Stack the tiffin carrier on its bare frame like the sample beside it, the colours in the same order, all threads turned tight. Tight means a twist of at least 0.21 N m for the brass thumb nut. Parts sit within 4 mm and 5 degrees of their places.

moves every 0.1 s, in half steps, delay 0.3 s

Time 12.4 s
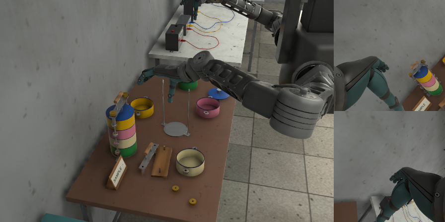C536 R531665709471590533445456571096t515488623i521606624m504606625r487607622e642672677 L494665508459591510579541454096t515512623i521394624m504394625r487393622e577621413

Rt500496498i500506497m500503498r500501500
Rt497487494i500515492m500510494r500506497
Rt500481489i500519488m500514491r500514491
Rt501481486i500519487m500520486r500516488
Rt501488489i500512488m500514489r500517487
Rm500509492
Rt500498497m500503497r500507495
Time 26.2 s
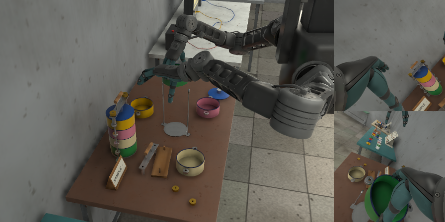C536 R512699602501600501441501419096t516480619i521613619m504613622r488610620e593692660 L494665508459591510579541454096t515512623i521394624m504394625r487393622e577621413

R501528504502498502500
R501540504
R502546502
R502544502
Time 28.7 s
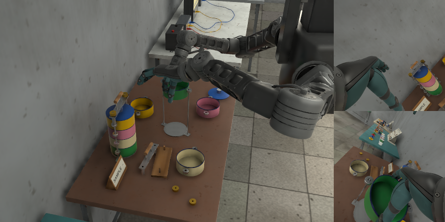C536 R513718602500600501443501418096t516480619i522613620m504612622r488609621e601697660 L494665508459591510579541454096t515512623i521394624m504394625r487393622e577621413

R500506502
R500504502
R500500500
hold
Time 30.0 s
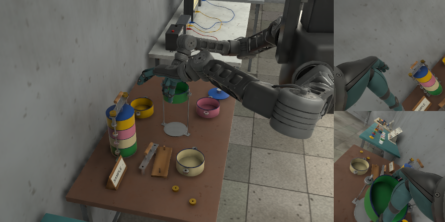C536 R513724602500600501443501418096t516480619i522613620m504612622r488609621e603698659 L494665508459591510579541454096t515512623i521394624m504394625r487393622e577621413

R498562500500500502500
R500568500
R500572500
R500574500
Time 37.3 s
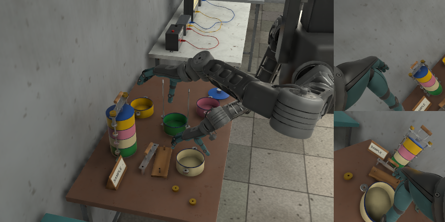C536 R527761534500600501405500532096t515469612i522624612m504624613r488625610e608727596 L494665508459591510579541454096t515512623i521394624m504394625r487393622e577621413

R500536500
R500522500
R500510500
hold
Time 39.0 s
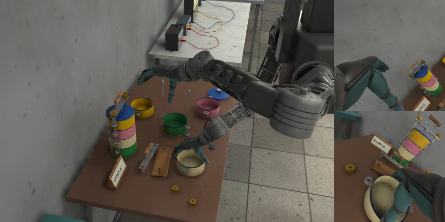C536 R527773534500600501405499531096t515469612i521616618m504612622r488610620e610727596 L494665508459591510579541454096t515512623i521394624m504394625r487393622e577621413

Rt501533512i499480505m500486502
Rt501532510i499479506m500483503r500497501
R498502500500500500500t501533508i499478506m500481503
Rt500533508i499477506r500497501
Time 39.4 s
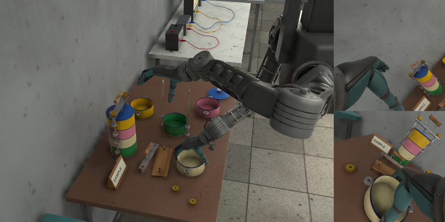C536 R527773534500600501405500531096t515476617i521611620m504612622r488610620e610727596 L494665508459591510579541454096t515512623i521394624m504394625r487393622e577621413

Rr500493502
R502500500
R500494500t497531507
R500482500
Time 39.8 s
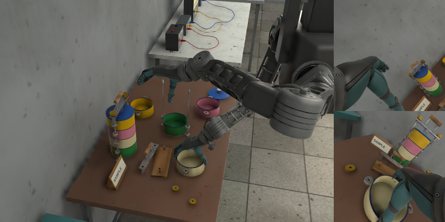C536 R527773534500600501405500531096t517477618i521611620m504610623r487608621e610727596 L494665508459591510579541454096t515512623i521394624m504394625r487393622e577621413

R498460500
R495442503500498500500t495530507i500476506m501481503r501493502e488496508
R487426516500490500500
R478416533500482500500t494529507
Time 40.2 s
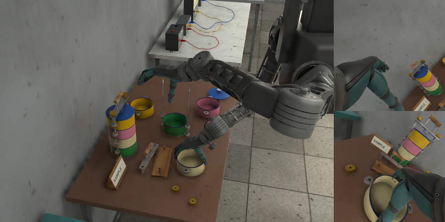C536 R527770534500600501405500531096t517478618i521611620m503611623r487607621e609727596 L494665508459591510579541454096t515512623i521394624m504394625r487393622e577621413

R469412551500472500500
R461410562500464500500t494528507m501481502e442476589
R456410567500460500500e427460607
R453408571500458500500e439458593
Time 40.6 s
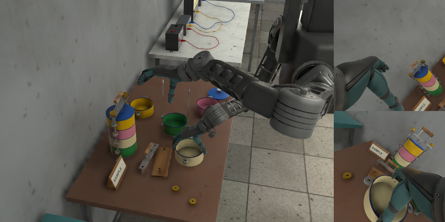C536 R525757537500600501403500525096t516477618i521611620m504611624r487607622e606726600 L494665508459591510579541454096t515512623i521394624m504394625r487393622e577621412

R456410567500458500500e457460572
R458410566500460500500t497527507r501492502
R456408567500460500500
R455410569500460500500
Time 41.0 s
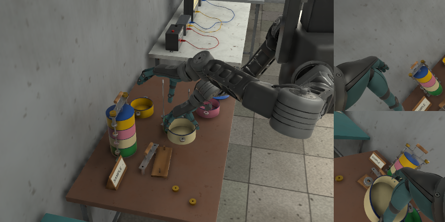C536 R515735553500600500400500493096t514476618i522610621m504611624r487607622e593718622 L494665508459591510579541454096t515512623i521394624m504394625r487393622e577621413

R461412572500458498500
R468416578500456498500t497526506i498477505m501480502e471442562
R485424589498454500500e488444571
R502438596498452500500
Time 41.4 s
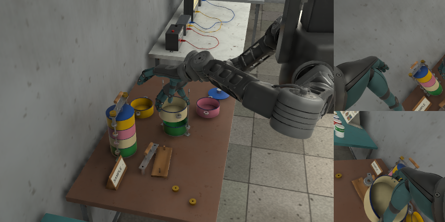C536 R506716568500600501407500464096t514476618i522610621m504610624r488607622e585708634 L494665508459591510579541454096t515512623i521394624m504394625r487393622e577621412

R520456593500456500500
R530470582500462500500t498525506i498476505r501491502
R533486567500470500500
R530494552500478500500
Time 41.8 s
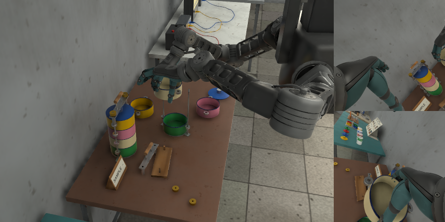C536 R503703584500600500422500438096t515477618i522611621m504611624r487607622e584700645 L494665508459591510579541454096t515512623i521394624m504394625r487393622e577621412

R522498534500484498500
R515500521500490498500
R507500509
hold
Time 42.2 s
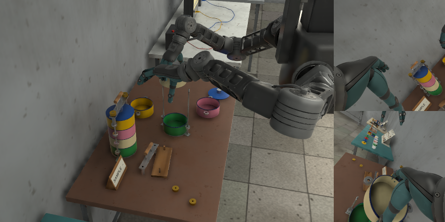C536 R511698600500600500439500421096t516477618i521611621m504610624r487607622e592696655 L494665508459591510579541454096t515512623i521394624m504394625r487393622e577621412

hold
hold
R500506502
R500514502
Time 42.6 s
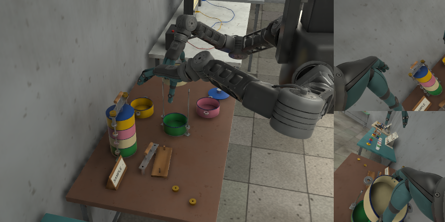C536 R512699602500600500442500419096t516477618i521611621m504610624r487607622e593696656 L494665508459591510579541454096t515512623i521394624m504394625r487393622e577621413

R500528502
R502542502500500502500t495525506i498475505m501479502r502490502
R502548502
R502546500
R498534500
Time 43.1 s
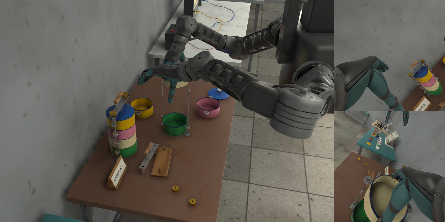C536 R512703602500600500442500419096t516477618i521611621m504610624r487607622e595697656 L494665508459591510579541454096t515512623i521394624m504394625r487393622e577621413

R498520500
R500508500
hold
hold
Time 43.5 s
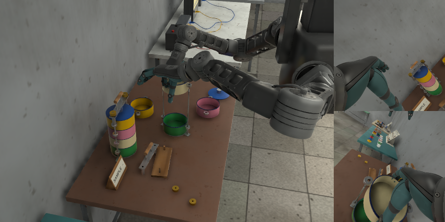C536 R512712602500600500442499419096t516477618i521610621m504610624r488607622e599700656 L494665508459591510579541454096t515512623i521394624m504394625r487393622e577621413

hold
R500500500
R500502498502500500500
R500506498
R500508500
R500510500
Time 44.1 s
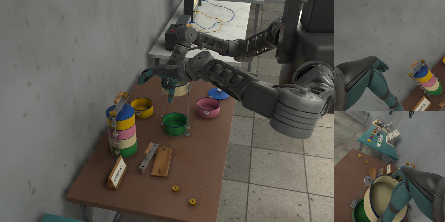C536 R512713602500600500442500419096t516477618i521610621m504610624r488607622e599700656 L494665508459591510579541454096t515512623i521394624m504394625r487393622e577621413

R500510500
R500512500
R500512500
R500512500
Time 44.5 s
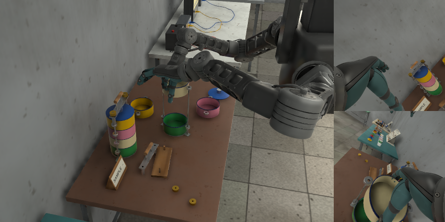C536 R512714602499600500442500419096t516477618i521610621m504610624r488607622e600700656 L494665508459591510579541454096t515512623i521394624m504394625r487393622e577621413

R498510500
R498510500
R500510500
R500510502
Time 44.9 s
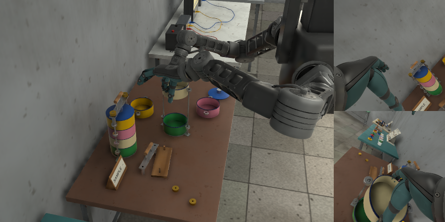C536 R512717602500600501442500419096t516477618i521610621m504610624r488607622e600701656 L494665508459591510579541454096t515512623i521394624m504394625r487393622e577621413

R500510502
hold
R500504500
hold
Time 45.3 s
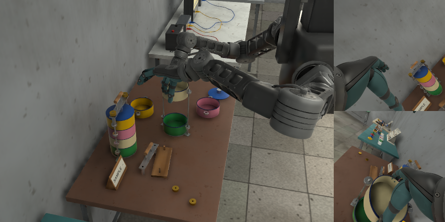C536 R512719602500600500442500419096t516477618i521610621m504610624r488607622e601702655 L494665508459591510579541454096t515512623i521394624m504394625r487393622e577621413

hold
hold
R500502500
R500508500
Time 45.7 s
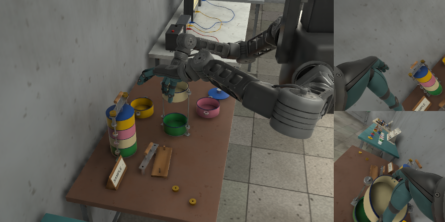C536 R512721602500600501442500419096t516477618i521610621m504610624r488607622e602702655 L494665508459591510579541454096t515512623i521394624m504394625r487393622e577621413

R500518500
R500526500
R500536500
R500546500
R500558500498500500500
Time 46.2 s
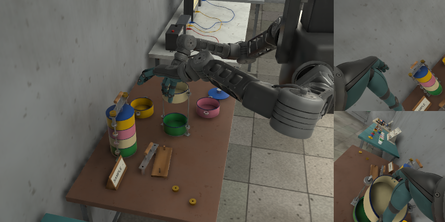C536 R512724602500600500442500419096t516477618i521610621m504610624r488607622e603703655 L494665508459591510579541454096t515512623i521394624m504394625r487393622e577621413

R500566498
R500572500
R500570500
R500564500
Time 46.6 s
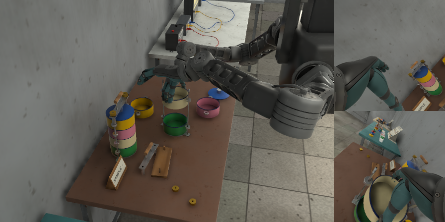C536 R512734602500600500442500419096t516477618i521610621m504610624r488607622e606706654 L494665508459591510579541454096t515512623i521394624m504394625r487393622e577621413

R500556500
R500544500
R500534500
R500526500
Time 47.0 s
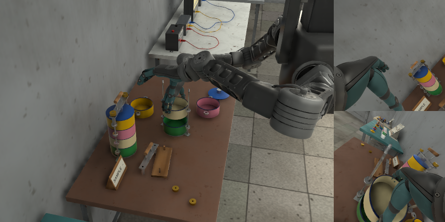C536 R512749602500600500442500419096t516477618i521610621m504610624r488607622e608709651 L494665508459591510579541454096t515512623i521394624m504394625r487393622e577621413

R500518500
R500512500
R498508500e503508492
hold
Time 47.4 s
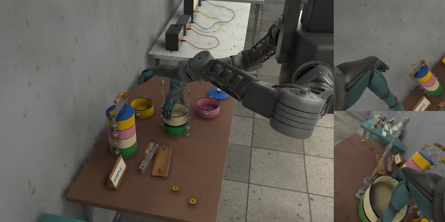C536 R512756602500600500442500419096t516477618i521610621m504610624r488607622e609710650 L494665508459591510579541454096t515512623i521394624m504394625r487393622e577621413

hold
hold
R500500500t500522507i498481505m501484502r502493502
Rt497506502i499494502m500495501r501498501
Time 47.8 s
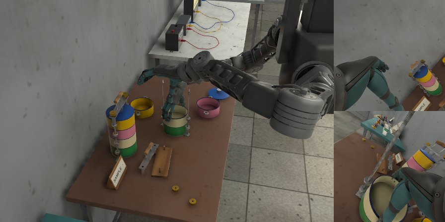C536 R512758602500600500442500419096t517476618i521610621m504610624r488607622e609711649 L494665508459591510579541454096t515512623i521394624m504394625r487393622e577621413

Rt500499499i500501499m500501499r500501499
Rt499498498i500503498m500503498r500503498
Rt502496497i500504497m500505497r500504497
Rt499495496i500509494m500509493r500512492
Rt498497497r500512492
Rt497501499i500503498r500508495
Rt499503501i500499501m500501499
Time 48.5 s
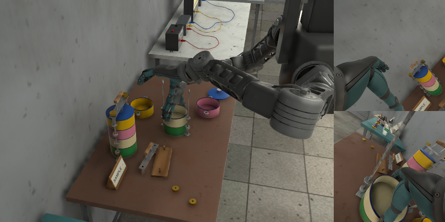C536 R512758602500600500442500419096t518472615i521615618m504615621r488611619e609711649 L494665508459591510579541454096t515512623i521394624m504394625r487393622e577621413

Rt500503502
Rt500503502
hold
Rt499503501
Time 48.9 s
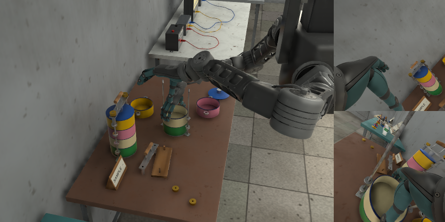C536 R512758602500600500442500419096t515471612i521620614m504621616r487621613e609711649 L494665508459591510579541454096t515512623i521394624m504394625r487393622e577621413

hold
hold
R500490500t499497498i500504497m500503497r500504497
R498476500t499496498
R498452500t500495498m500503498
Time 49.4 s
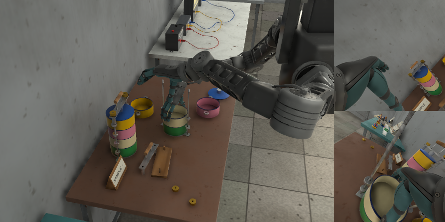C536 R512758602500600500442500419096t515475615i521619615m504621616r487621613e609711649 L494665508459591510579541454096t515512623i521394624m504394625r487393622e577621413

R500430502t501498499
R502406502
R502388500
R500376500
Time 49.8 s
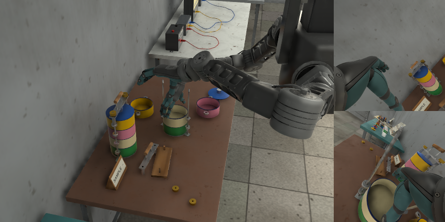C536 R512751602499600500442499419096t514470613i521623612m504624613r487625610e609710650 L494665508459591510579541454096t515512623i521394624m504394625r487393622e577621413

R500374500
R500380500
R502390502500502500500
R509414508499506504500
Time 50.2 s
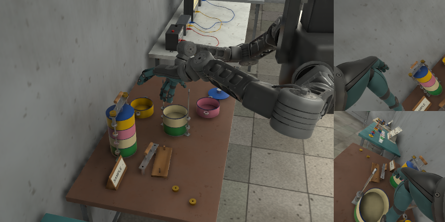C536 R512723602499600500442499419096t515470612i521623612m504624613r487625610e603703655 L494665508459591510579541454096t515512623i521394624m504394625r487393622e577621413

R518442513499512508500
R530482524498520512500e555504522
R541514533497528518500e593510526
R546538536499532520500e620502533
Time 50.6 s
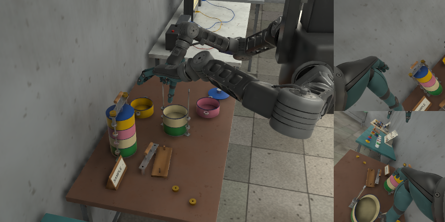C536 R514704603496600500438497422096t515470612i521623612m504625613r487625610e600698658 L494665508459591510579541454096t515512623i521394624m504394625r487393622e577621413

R548548537498534522500e628504520
R546554536496534522500e632538478
R554564540497538518500e640570429
R561574547497544516500e648562406
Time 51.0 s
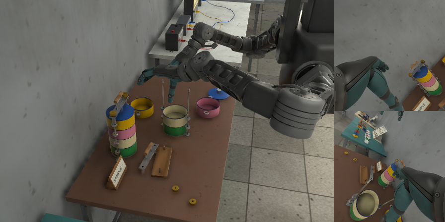C536 R521709610484599501425488435096t515470612i521623612m504625613r487625610e616699663 L494665508459591510579541454096t515512623i521394624m504394625r487393622e577621412

R567580556497552508500e645538403
R570586563494556497500e627522402
R570588565490556486500e596514405
R568590563488554478500
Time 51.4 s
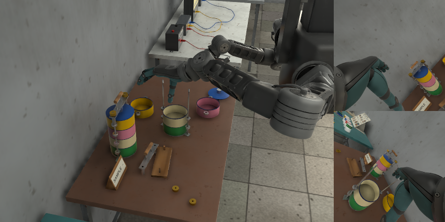C536 R535724621472596505410475465096t515470612i521623612m504625613r487625610e653711647 L494665508459591510579541454096t515512623i521394624m504394625r487393622e577621412

R563586560487552471500
R556578554487546471500
R542572540488536478500
R526568525492524486500
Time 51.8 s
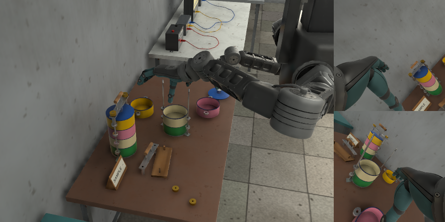C536 R550743634488599505401488505096t515470612i521623612m504625613r487625610e668713629 L494665508459591510579541454096t515512623i521394624m504394625r487393622e577621413

R512552512497512493500
R503534505
R500518500
hold
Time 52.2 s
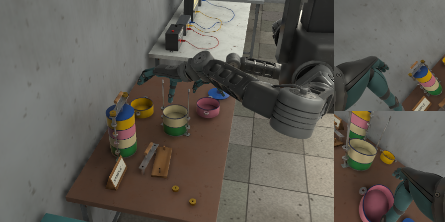C536 R557757640500600500403500524096t515470612i521623612m504625613r487625610e670715622 L494665508459591510579541454096t515512623i521394624m504394625r487393622e577621413

hold
hold
R500506500500500498500
R500514500
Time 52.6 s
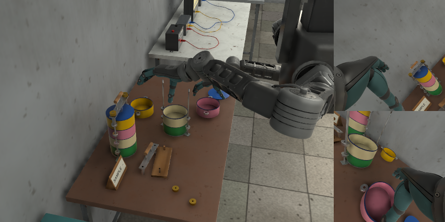C536 R557759640500600500403500524096t515470612i521623612m504625613r487625610e670715622 L494665508459591510579541454096t515512623i521394624m504394625r487393622e577621413

R500528500
R500540500
R500548500
R500546500
R500534500
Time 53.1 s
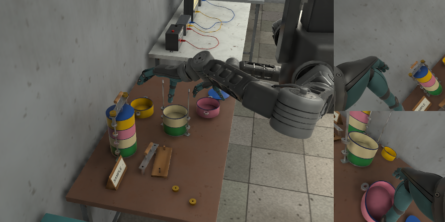C536 R557763640501600500403501524096t515470612i521623612m504625613r487625610e670715621 L494665508459591510579541454096t515512623i521394624m504394625r487393622e577621413

R500522500
hold
hold
R500500500
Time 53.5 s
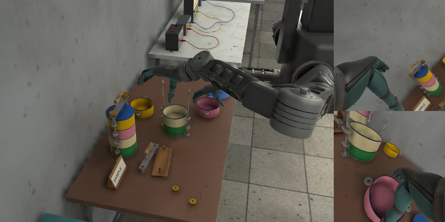C536 R557772640501600500403501524096t515470612i521623612m504625613r487625610e669716620 L494665508459591510579541454096t515512623i521394624m504394625r487393622e577621413

hold
Rt500504503i500496503m500495504r500495504
Rt500505503
Ri500496503m500495504r500494504
Ri500496503m500495504r500494504
Rt500496498m500495504r500495504
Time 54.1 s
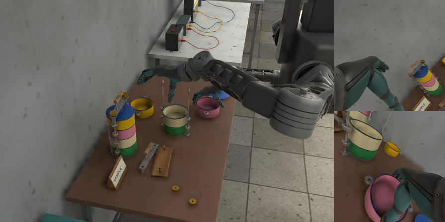C536 R557773640501600500403501524096t515470613i521623613m504624614r487624611e669716620 L494665508459591510579541454096t515512623i521394624m504394625r487393622e577621413

Ri500496503m500494503r500495503
Ri500496503m500494503r500494503
Ri500496503m500494503r500494503
Ri500495503m499500500
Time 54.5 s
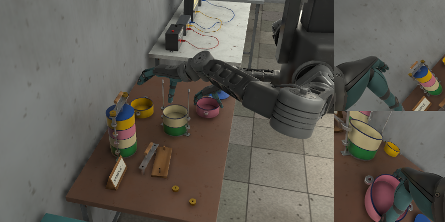C536 R557772640501600500403501524096t515472614i521617617m504616620r488616617e669716620 L494665508459591510579541454096t515512623i521394624m504394625r487393622e577621413

Rt500505502i500496501m500498500r500497502
R502500500500498498500t500513506i499492502m500496500
Rt500507504i500497501m500497501
R500500500500500500500t499503501i500496502m500496501r500498501
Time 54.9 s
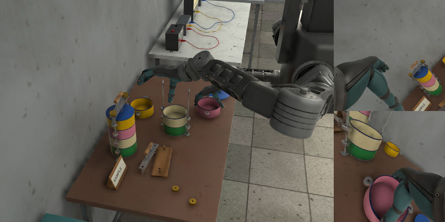C536 R557772640501600500403500524096t515469613i521613620m504612622r488609620e669716620 L494665508459591510579541454096t515512623i521394624m504394625r487393622e577621413

Rt498501500i500494503m500495502
Rt498502500i500492503
Rt498503501m500494501r500497501
Rt498504501i499491503m500494501
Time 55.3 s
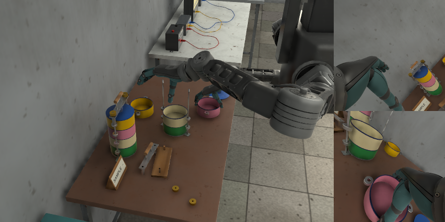C536 R557772640501600501403501524096t516476616i521613620m504612622r488608621e669716620 L494665508459591510579541454096t515512623i521394624m504394625r487393622e577621413

hold
Rt498504502i499490504m500493502r500496501
R498498500
R498490500t497505502i500488504m501491502r501495501
R498474500
R498456500t496507502i500487504
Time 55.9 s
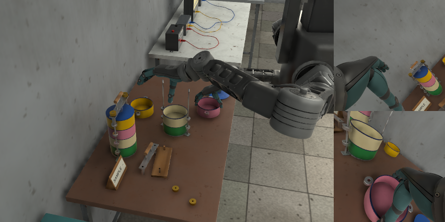C536 R557772640501600501403501524096t516477617i521613620m504612623r487608621e669716620 L494665508459591510579541454096t515512623i521394624m504394625r487393622e577621413

R494438497500494500500
R488422490500488500500t497508502i499486504m500490501
R475412479500480500500t497509503i499485504
R463406469500470500500
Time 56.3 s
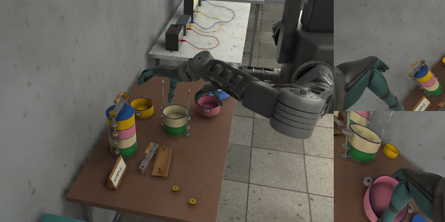C536 R557766640501600500403501524096t516477617i522612621m504611623r487607621e669715622 L494665508459591510579541454096t515512623i521394624m504394625r487393622e577621413

R454402462500462500500t497511504i499484505m501489502r501495501
R452402459500460500500
R452402459500460500500t497513505r501495502
R453402457500458500500t497514504i498483504m500488501e404494562
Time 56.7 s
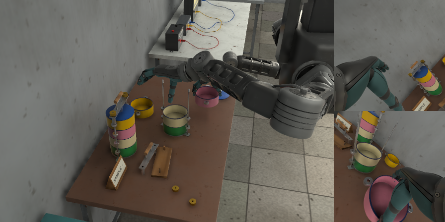C536 R551747635501600501400501506096t515477617i522610621m504610623r488607621e661714635 L494665508459591510579541454096t515512623i521394624m504394625r487393622e577621413

R452402459500458500500
R452404459498460500500t498516505i498482505m500488502r501494502
R452404459498462500500
R452402459500460500500t497517505i499480505m501487502r501493502
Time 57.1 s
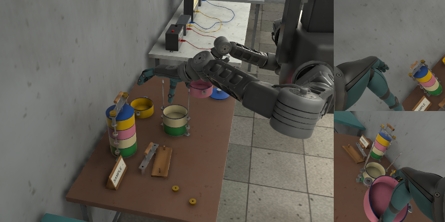C536 R541727626501600501403501476096t515476618i522610621m504610623r488607622e642712649 L494665508459591510579541454096t515512623i521394624m504394625r487393622e577621413

R451408457500460500500
R447420454498460500500t497519506i499479505m501486502r501493501e382468504
R443442452498460500500t497520506i498479505e391476487
R442468447498462502500t497522506i498478505
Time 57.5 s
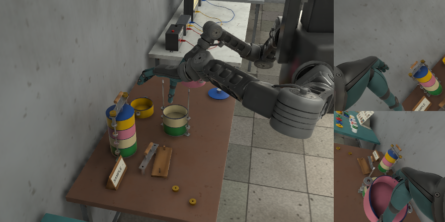C536 R531706617501600502414502449096t516476618i522610621m504610623r488607622e617705657 L494665508459591510579541454096t515512623i521394624m504394625r487393622e577621413

R445492452500466502500
R454506460500474502500t497524506i499477505m500485501r501493502
R466512472500482500500
R481510482500490500500t496525506i498475505r501492502
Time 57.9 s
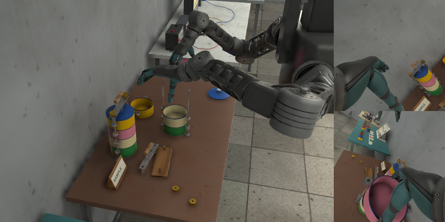C536 R519696607501600501432501427096t516476618i522610621m504610624r488606622e596701654 L494665508459591510579541454096t515512623i521394624m504394625r487393622e577621413

R490506490
R496502497500498502500
hold
hold
